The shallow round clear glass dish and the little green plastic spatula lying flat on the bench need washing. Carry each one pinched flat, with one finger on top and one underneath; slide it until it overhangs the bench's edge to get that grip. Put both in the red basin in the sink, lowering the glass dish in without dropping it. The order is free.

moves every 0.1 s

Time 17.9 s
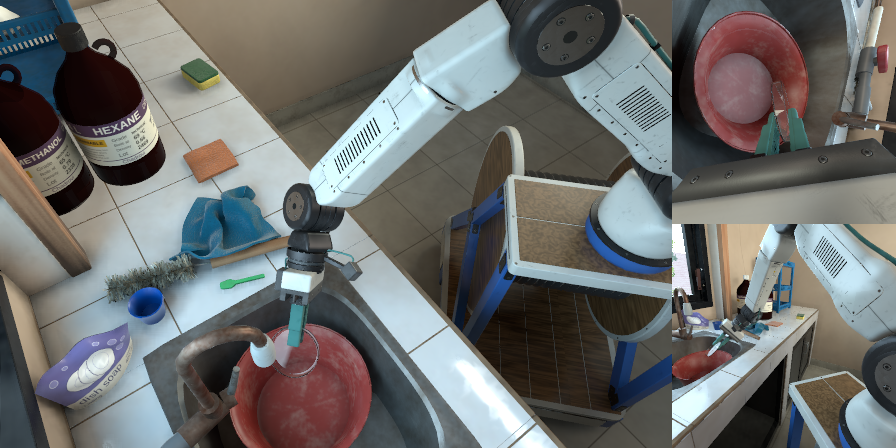C552 R486686332487569429484428433014

R505534459509494501500
R505532463508495501500
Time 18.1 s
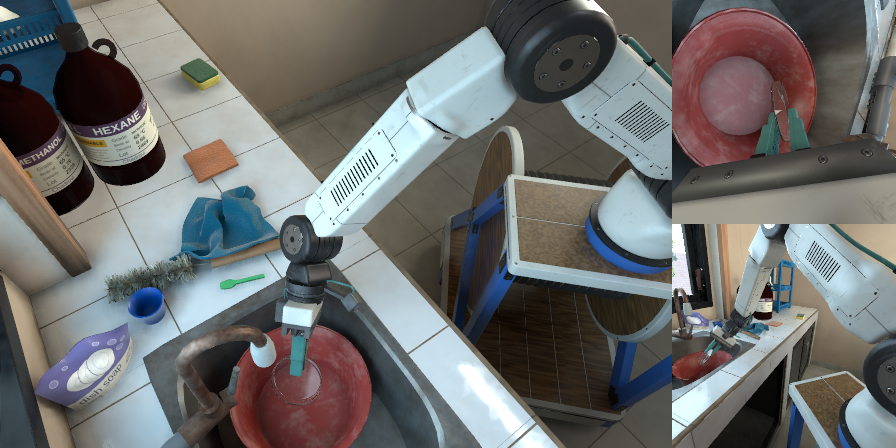C552 R487693323490573433487432428014

R504524472506496501500
R502516481
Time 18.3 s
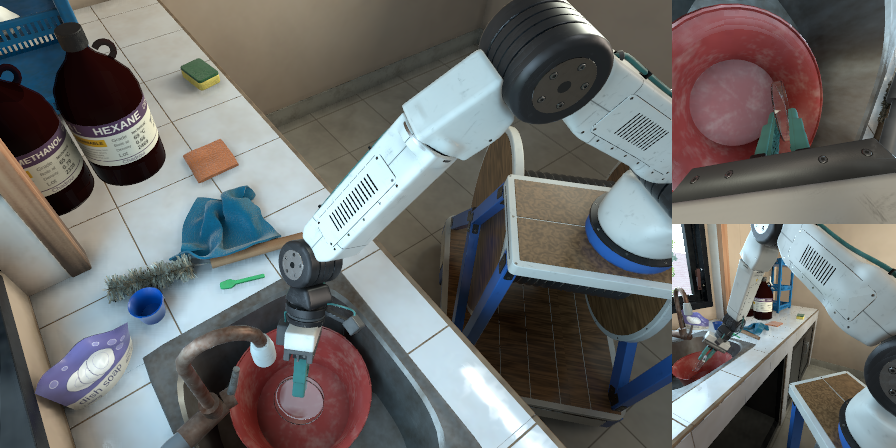C552 R488697318491576435489435425014

R501507491501499500500
hold
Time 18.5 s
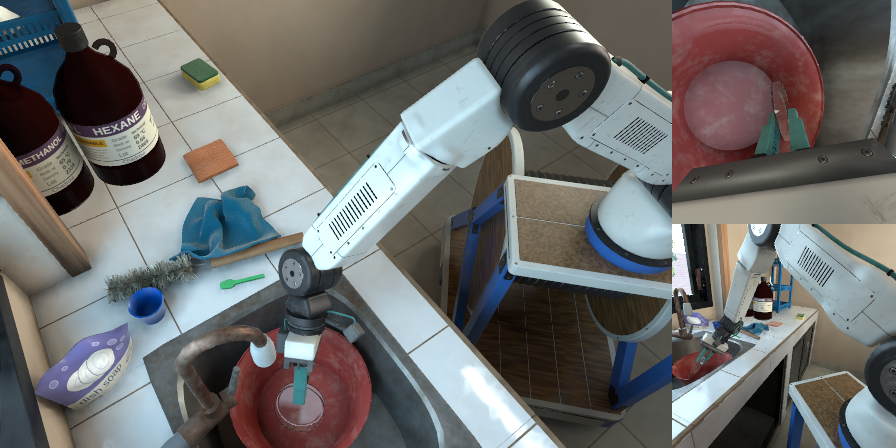C552 R488699316492576436490435424014

hold
hold
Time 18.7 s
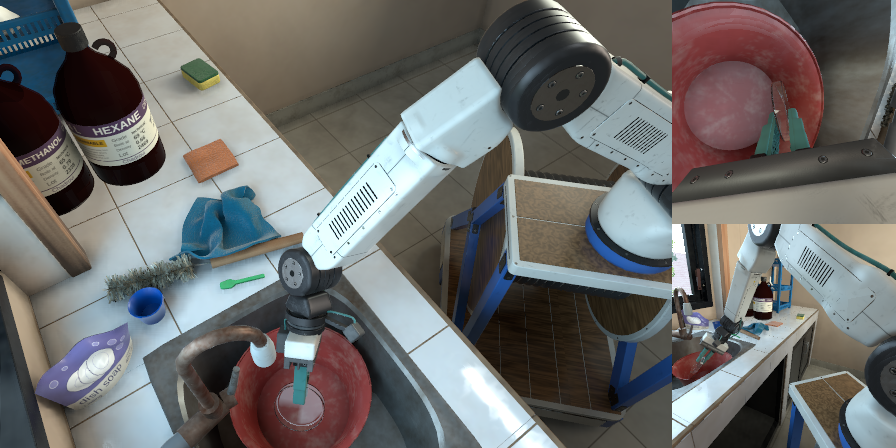C552 R488699316492576436490435424014

R501506497
R501513494
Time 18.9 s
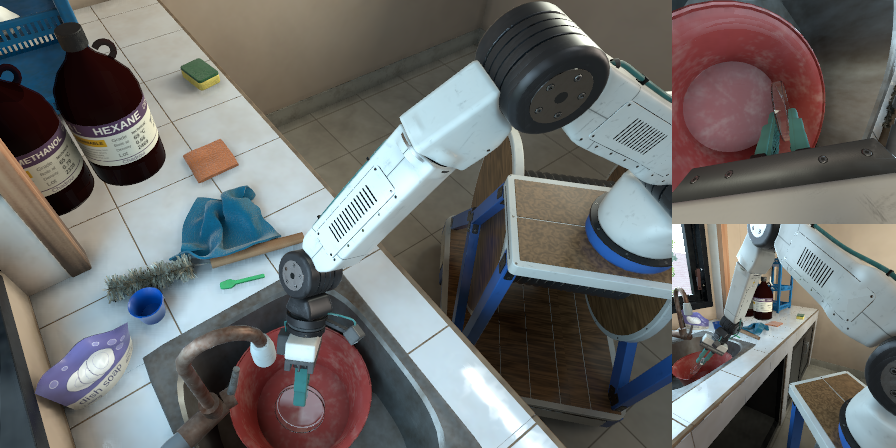C552 R488701315492576436490435424014

R502520491
R502523490
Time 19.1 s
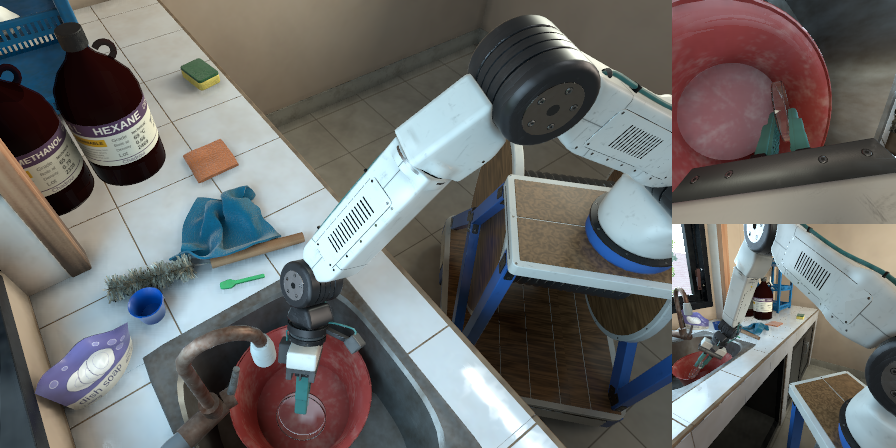C552 R489705314492576436490435424014

R502524491
R501522492
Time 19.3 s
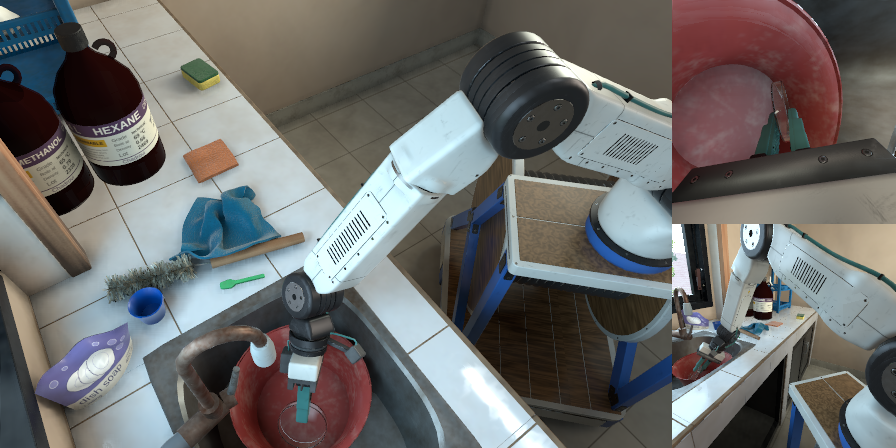C552 R489711311492576436490435424014

R501518495
R501512498501500500528
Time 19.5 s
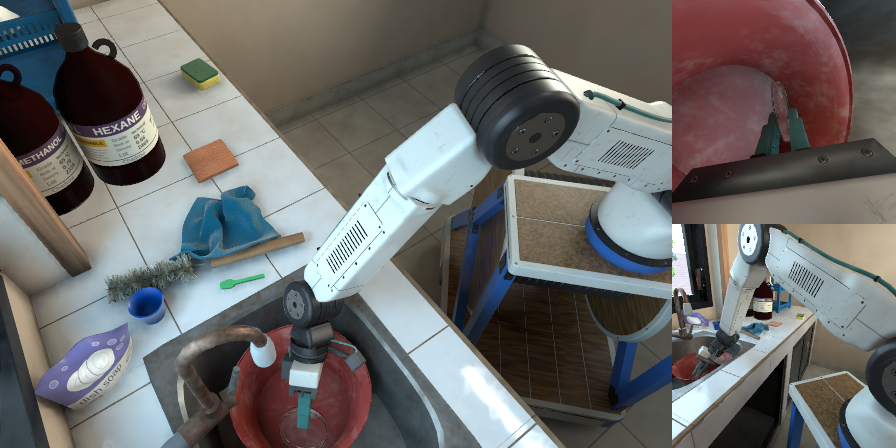C552 R489715310492576436490436424014

R500505500
hold
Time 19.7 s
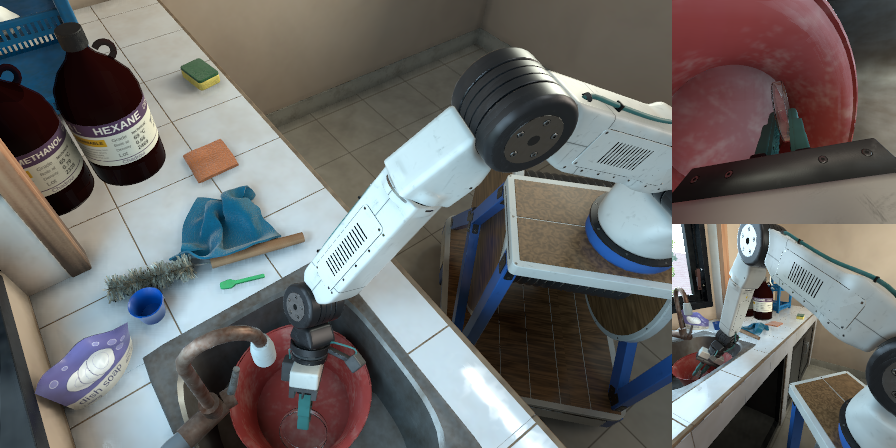C552 R489716310492577436490436424014

R500501500
hold
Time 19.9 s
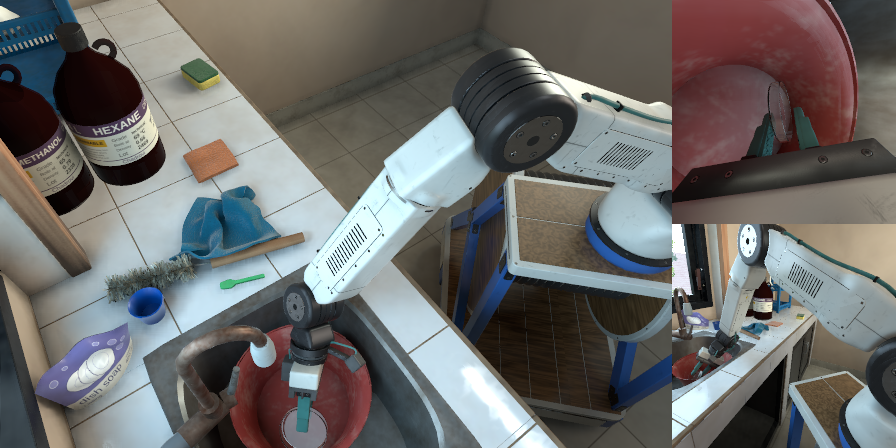C552 R489716310492577436490436424041

hold
hold
